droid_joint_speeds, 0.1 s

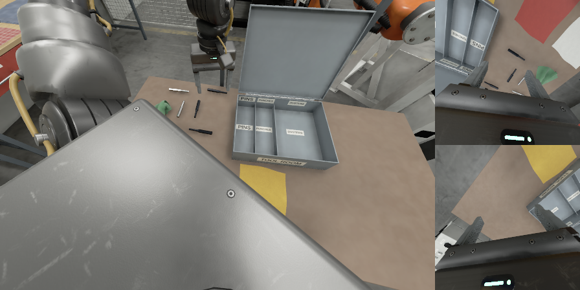R joints 151 36 -128 125 -65 40 171, 408 -276 1212, 0 0 -100, 0 100 0, 110. L joints 141 46 -124 138 -68 26 -134, 371 306 1130, -1 0 -100, -76 65 0, 79. Torso joints 779. Base. Head 42 62. Camera 98 43 1456, 35 32 -88, 67 -74 0

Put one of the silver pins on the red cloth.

[0.00, 0.01, 0.00, 0.00, 0.00, 0.00, -0.01, 0.00, -0.15, 0.45, -0.27, -0.26, -0.27, -0.32, -0.13, 0.32, 0.000, 0.000, 0.000, 0.00, 0.00, 0.00]
